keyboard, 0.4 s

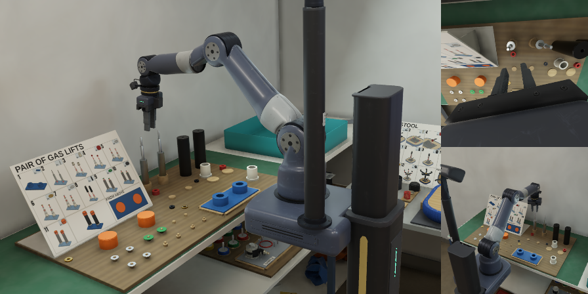R -287 495 1794, -11 99 4, 38 0 93, 28. Base. Camera 1589, -2 31 95, 100 6 0

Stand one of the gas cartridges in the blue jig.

> a26 f15 w4 q1
